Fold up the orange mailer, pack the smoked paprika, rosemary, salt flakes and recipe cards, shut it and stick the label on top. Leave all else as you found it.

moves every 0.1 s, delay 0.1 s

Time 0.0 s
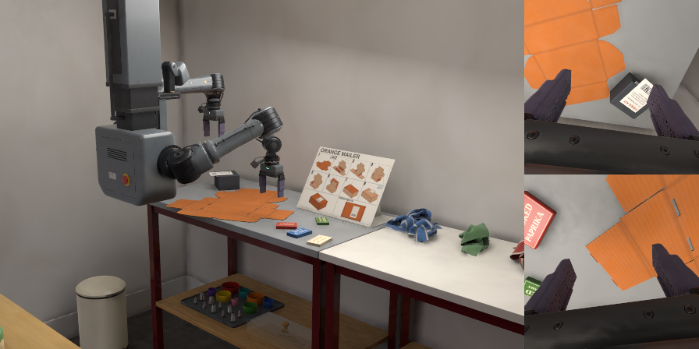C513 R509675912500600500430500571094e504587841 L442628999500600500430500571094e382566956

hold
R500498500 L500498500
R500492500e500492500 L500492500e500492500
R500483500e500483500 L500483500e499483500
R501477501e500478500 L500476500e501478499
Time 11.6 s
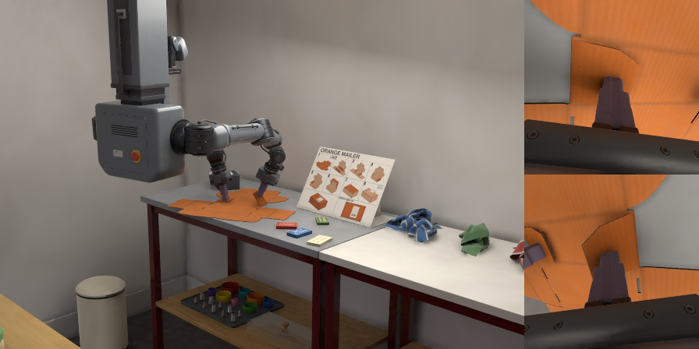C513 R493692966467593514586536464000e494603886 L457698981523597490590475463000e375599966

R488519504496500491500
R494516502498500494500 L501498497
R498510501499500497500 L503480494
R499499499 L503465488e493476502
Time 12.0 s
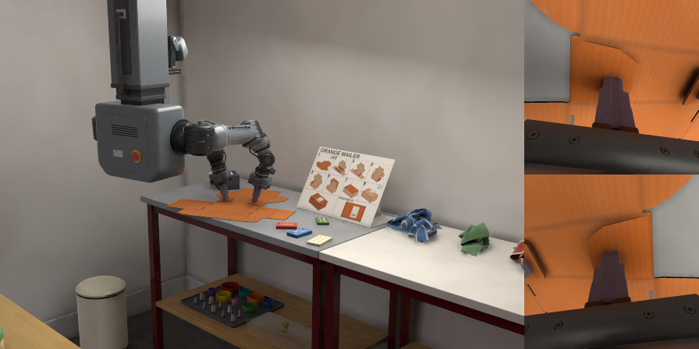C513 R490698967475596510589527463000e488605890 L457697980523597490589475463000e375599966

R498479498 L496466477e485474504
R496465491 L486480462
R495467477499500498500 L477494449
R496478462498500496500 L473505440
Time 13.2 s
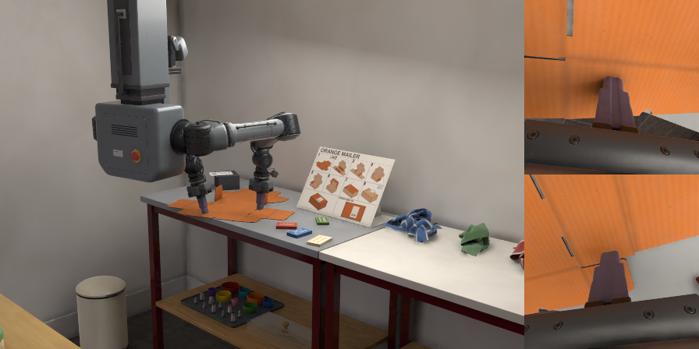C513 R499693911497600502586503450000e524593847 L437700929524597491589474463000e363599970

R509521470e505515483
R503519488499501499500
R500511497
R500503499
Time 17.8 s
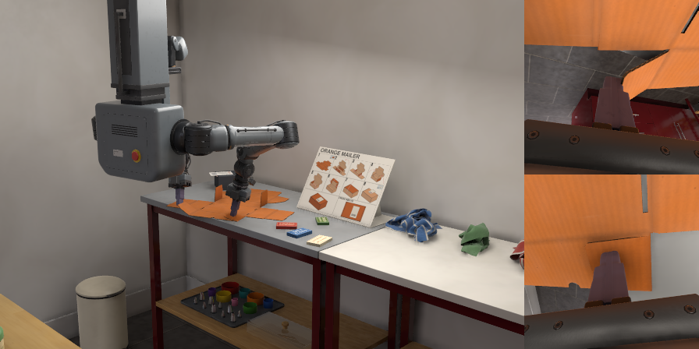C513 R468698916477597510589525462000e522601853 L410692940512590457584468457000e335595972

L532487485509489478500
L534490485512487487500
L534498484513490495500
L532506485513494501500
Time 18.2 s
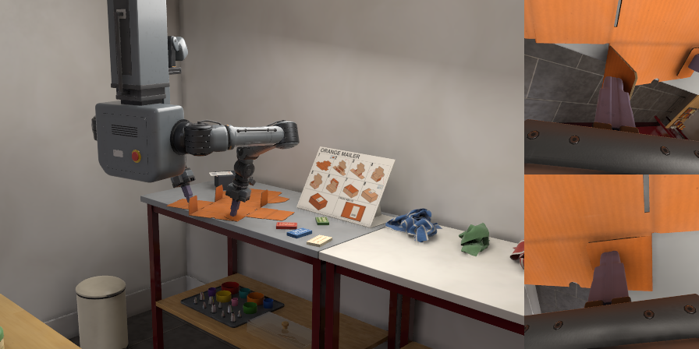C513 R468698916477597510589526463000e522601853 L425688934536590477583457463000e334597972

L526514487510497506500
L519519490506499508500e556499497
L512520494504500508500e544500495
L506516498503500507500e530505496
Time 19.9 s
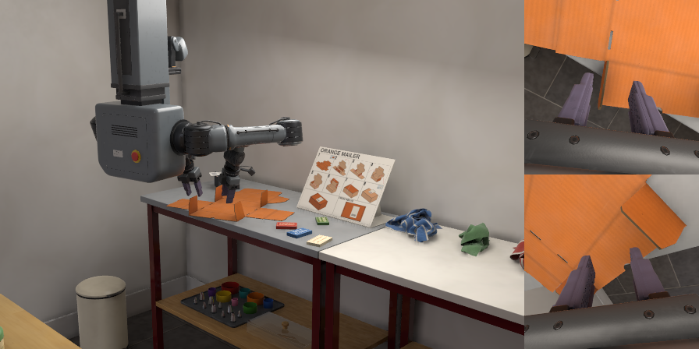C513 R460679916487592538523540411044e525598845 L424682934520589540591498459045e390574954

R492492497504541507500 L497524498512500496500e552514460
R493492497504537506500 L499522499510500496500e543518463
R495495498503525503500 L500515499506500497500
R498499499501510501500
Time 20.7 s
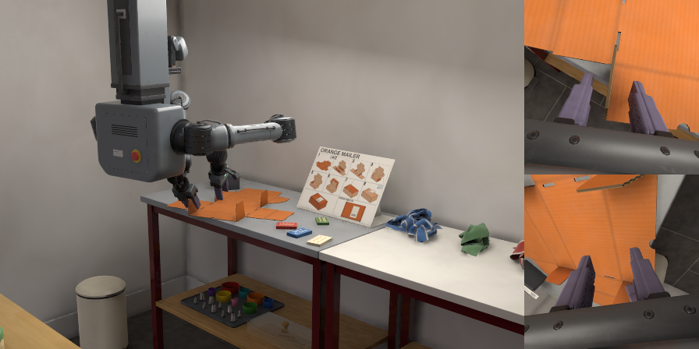C513 R457675915506588547464546419044e519596857 L423692933525579556591500459045e408581939

L500500500500500500460
hold
L500500500500500500469
hold
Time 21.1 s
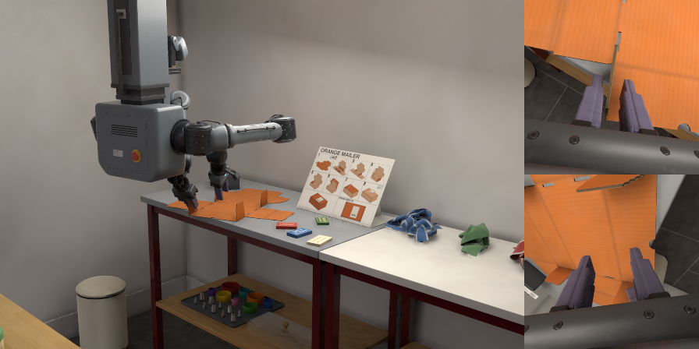C513 R457675915506588547464546419044e519596857 L423692933525579556591500459009e408581939

hold
hold
hold
L500499502495500503500
L501497504488500506500
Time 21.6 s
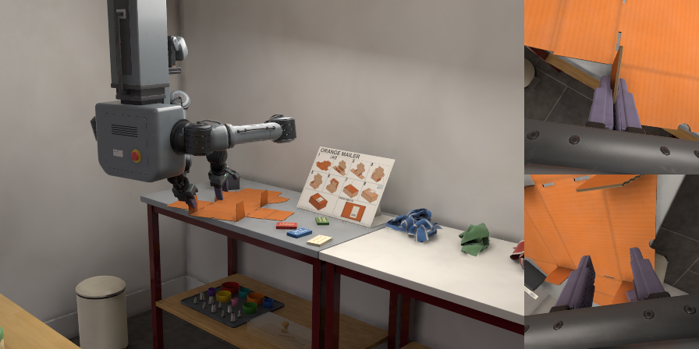C513 R457675915506588547464546419044e519596857 L424692933524581554591500459006e406579942

L502495507480499509500
L503494509474499512500
L505494511469500514500
L506495512466500515500e450500525
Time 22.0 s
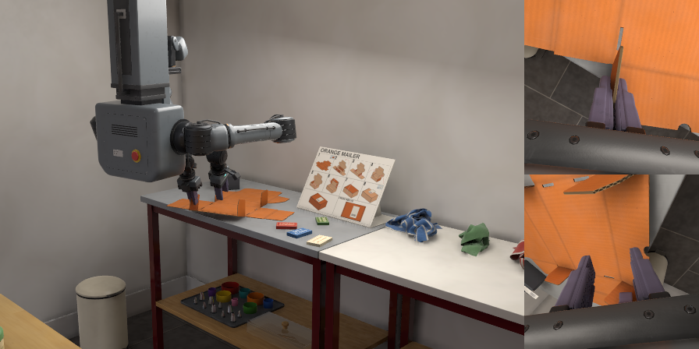C513 R457676915506588547464546419044e519596857 L425690937511595528591501459006e386573957

R501503501 L507497513465500515500e471508515
R502508504498500501500 L507500514465499515500e493517508
R504514506 L506502513469499514500e509522503
R505518508499501500500 L504504511475500512500e517526500
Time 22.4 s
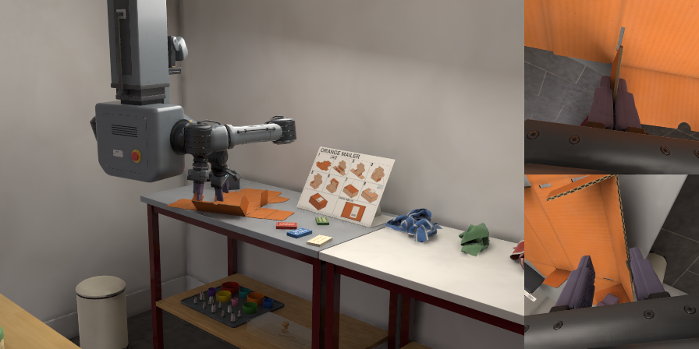C513 R458679917505589545463544418044e520599857 L428688943487595473591500459006e374578964

R504521509 L502504506484500508500e515523499
R504522509 L501503502494499503500
R503516506
R502507503
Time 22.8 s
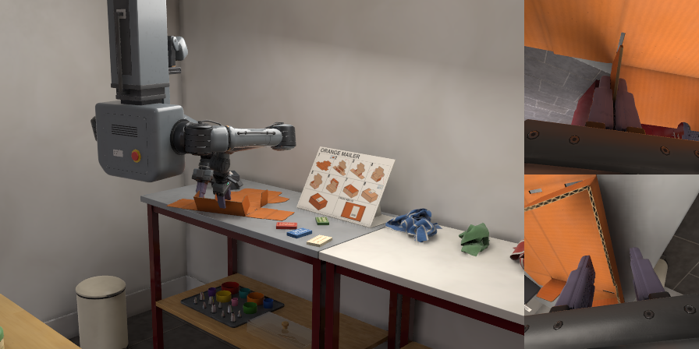C513 R459687920506589545463544418044e519604857 L429688945481589459591500459006e378584964

hold
hold
R500500499500500500460
R500500500500500500460
R500500500500500500460
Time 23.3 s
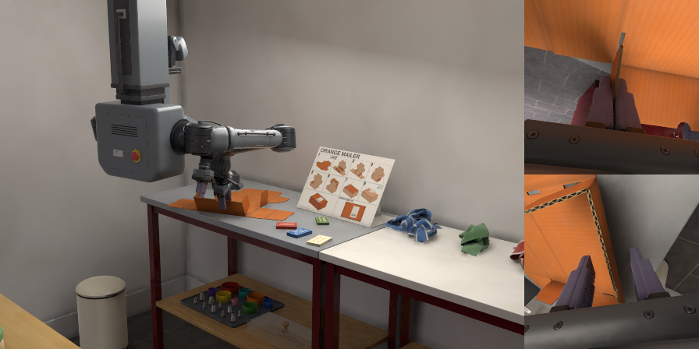C513 R460688921506589545463544418044e519605857 L429688945481589459591500459006e377584964

hold
R500500499500500500465
hold
R500500499
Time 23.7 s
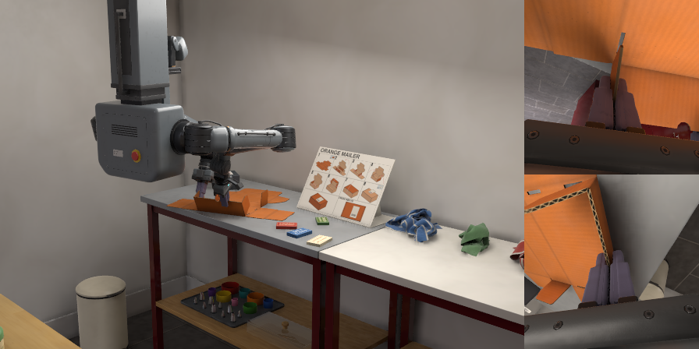C513 R460688921506589545463544418003e519605857 L429688945482589459591500459006e377584964

hold
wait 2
L500503499500500501540
L500503499500500501540
L499503499500500500540
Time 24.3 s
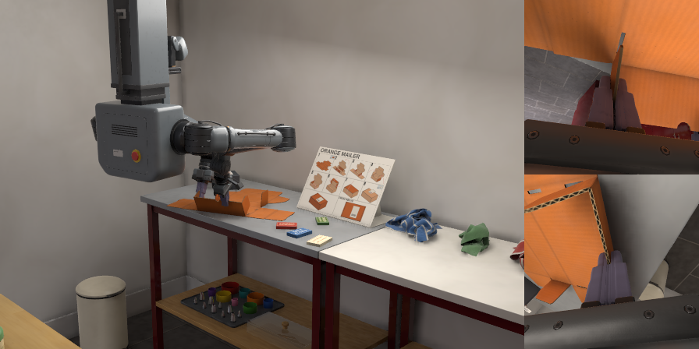C513 R460688921506589545463544418002e519605857 L429688945481589459591500458006e378584964

L499503499500499500540
L499502500499499501540
L500500501500500500540
L500500500500500500540
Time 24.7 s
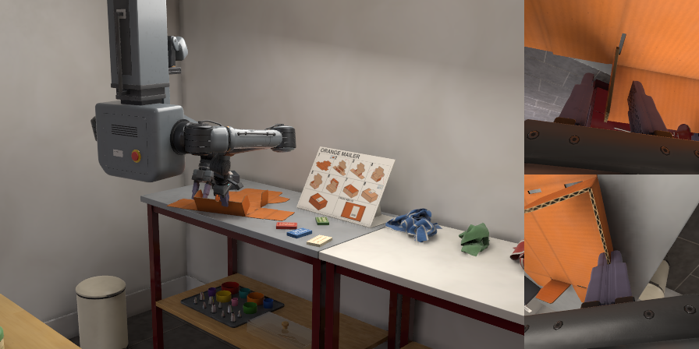C513 R460688920506589546463545418002e519605857 L429689945481589459591500459058e378584964

L500500500500500500528
L500500500
hold
R500500501498500501500 L501495501502501498500
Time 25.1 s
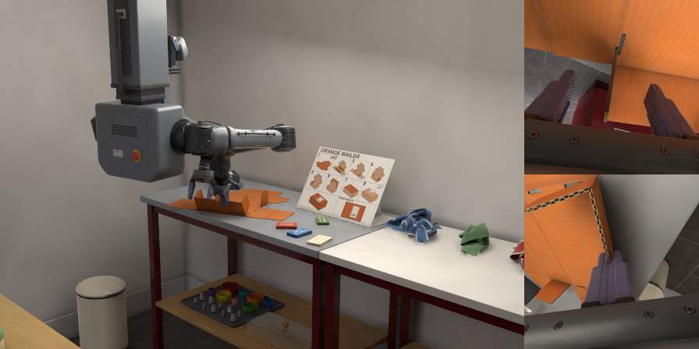C513 R460688920506589546463544418002e519605857 L429688945481589459591500459086e378584964

R501499504493499504500 L503478505510506488500
R502499506486499507500 L507463512515513477500
R502499509481501509500 L515468520511522473500
R502499510479502511500 L522482526504531474500
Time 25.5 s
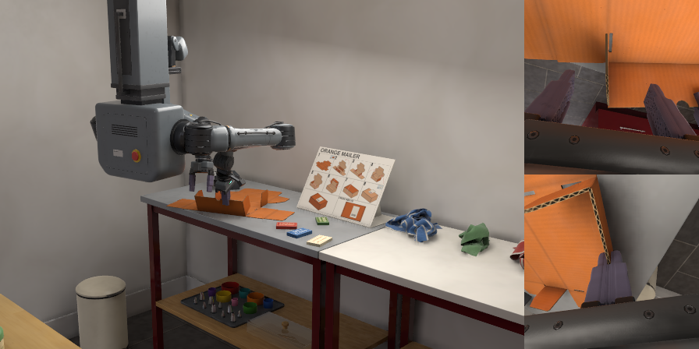C513 R460687922500594533461530413002e519603858 L431678948498597474582487445086e367576966

R501500509481504510500 L527492530500535475500
R499501507485506508500e489492518 L530496532499536474500e491511505
R496501504491506505500e492489512 L530500530500536473500e495517506
R495502501497506503500e497493506 L530502528502534471500
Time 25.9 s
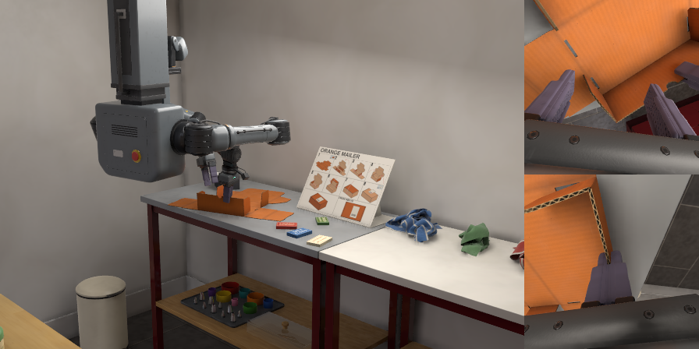C513 R460686926489599508453502412002e514599867 L445674963524592469525463411086e360577968

R495502501499506501500 L532507523504528466500
R496502501499506501500 L533511518505522461500
R496502500500505501500 L532512515504518459500
R497503500500504501500 L533510514504518458500
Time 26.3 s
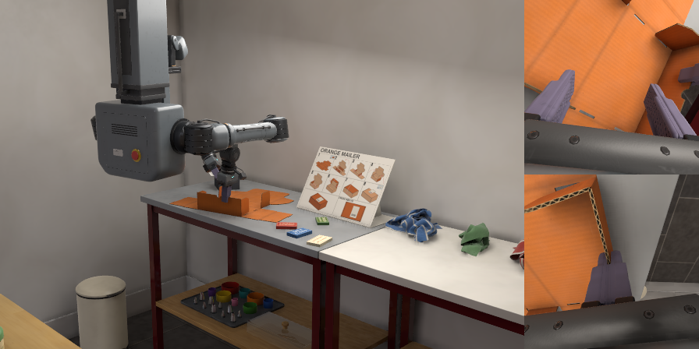C513 R459686927490599509446502416002e513598868 L459678972557571460471471408086e355591971

R497506500499503501500 L531510514505518458500
R498510499 L526510512504516462500
L514507506502509477500
R498511498500502501500
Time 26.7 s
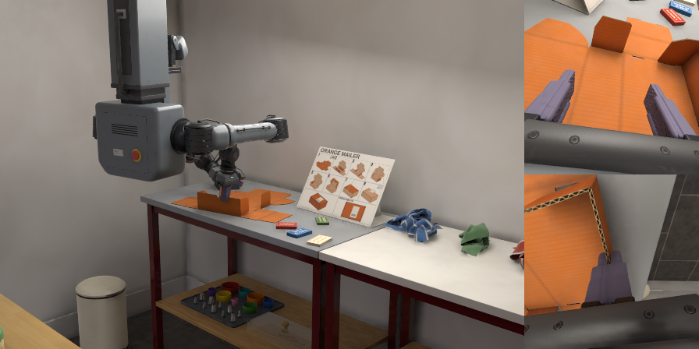C513 R459686927490599509445502417002e512598868 L470681977576540448444499417086e359613969

L499501500500500498500
hold
L499501498
L500503499
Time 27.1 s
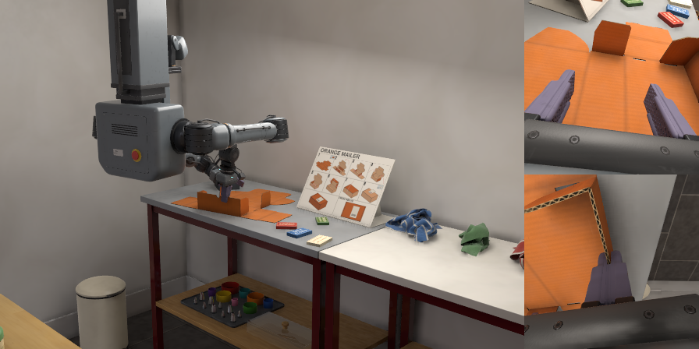C513 R458686927490599509445502417002e512598868 L470681977576539448444501417086e359614969

R498510499 L499515501
L499527502499499500500
L499532502
L499528501499499499500
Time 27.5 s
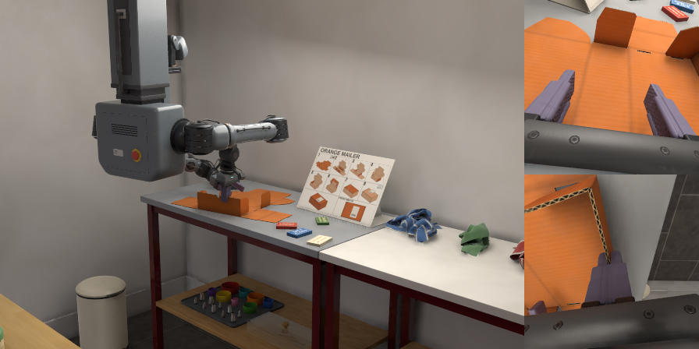C513 R459686927490599509445502417002e512598868 L470691978577538448444500417086e362622967

L496517498
L494505494
L494493492501500501500
L493486489502500502500
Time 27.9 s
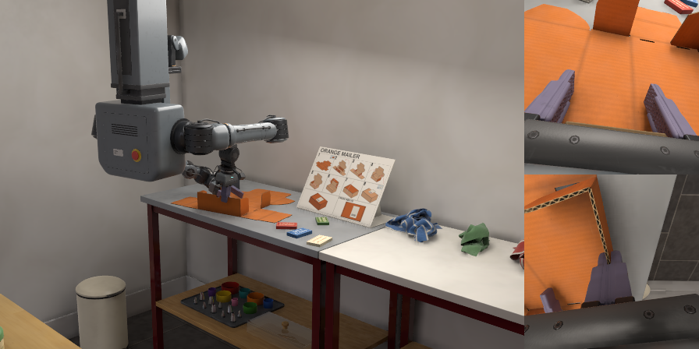C513 R459686927490599509445502417002e512598868 L469694976577538449445500417086e361623967

L489486486503500504500
L486488482503500506500
L484492478502500510500
L480497475501500514500
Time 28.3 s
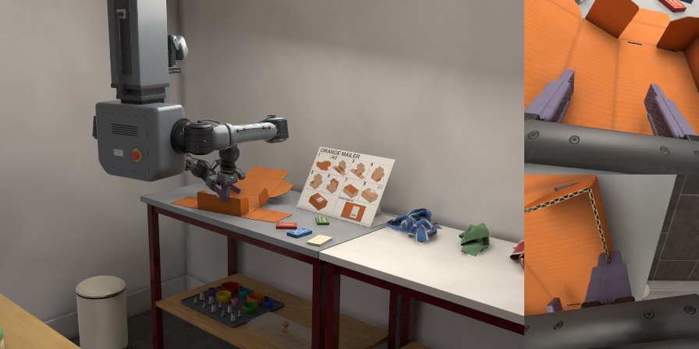C513 R459686927489599509445502416002e512599868 L465688971574545450445500417087e356614970

L478501474500501516500
L475507472500501518500e494479503
L473514472502501519500e495485501
L472519474503501517500e497491501
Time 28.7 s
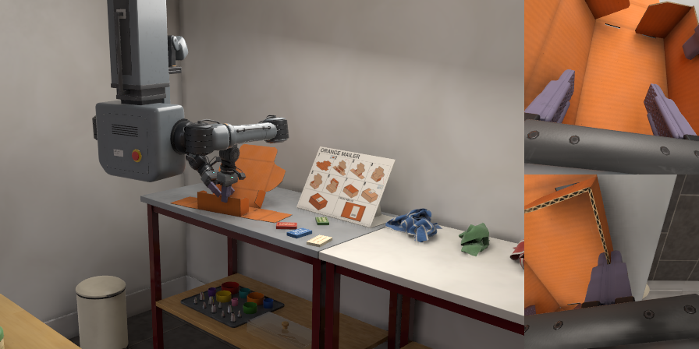C513 R459686927489599509445502416002e512599868 L456688961559565452445489417086e352599972

L475520478504502514500e500496501
L479522482505501510500e498503500
L488522491508500502500e494510501
L494521498510500495500
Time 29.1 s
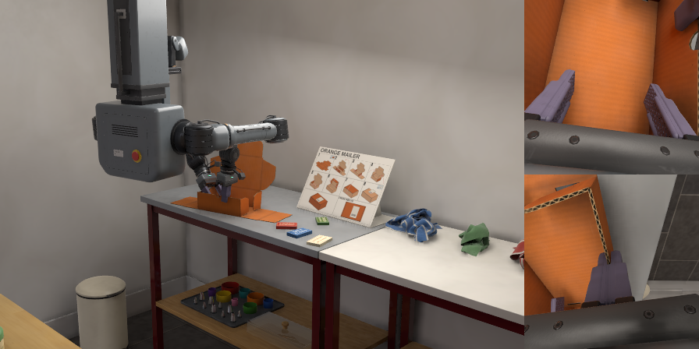C513 R459686927490599509445502417002e512599868 L449693955550576458445491417086e351597972

L497515500505499496500
L494513499500499499500
hold
hold
R497510497500502501514
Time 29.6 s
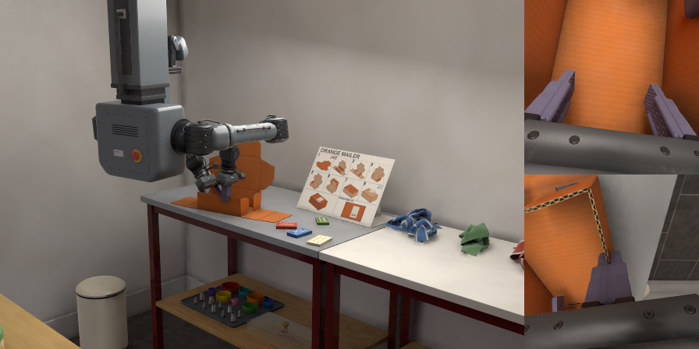C513 R459686928489599509445501417002e512599868 L450695956552578466444501417086e349598972

hold
hold
hold
hold
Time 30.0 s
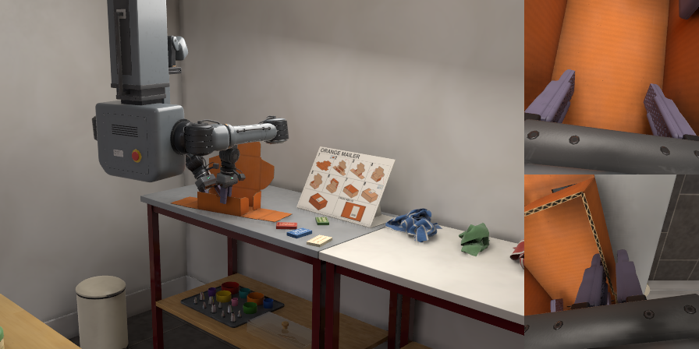C513 R458689927489599508444501417016e512600868 L449695956552578466445501417086e349598972

hold
R501494499500499500500
R507475497500496499500e505473494
R517460492501490499500e507459486
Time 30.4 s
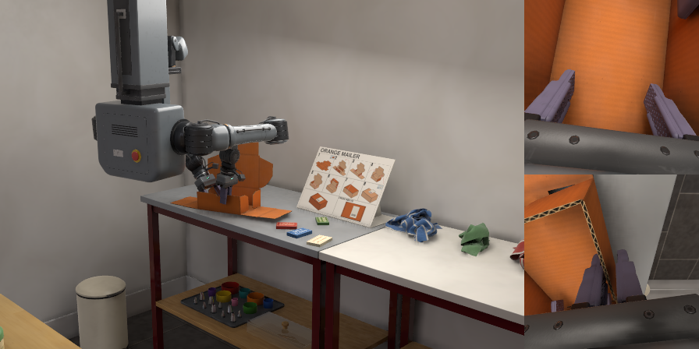C513 R459684927489599508446501416016e513596867 L449695956552578466445501417086e349598972

R538469485501476498500e515467472
R555487478501464496500
R563495475502459495500
R564498475502457496500
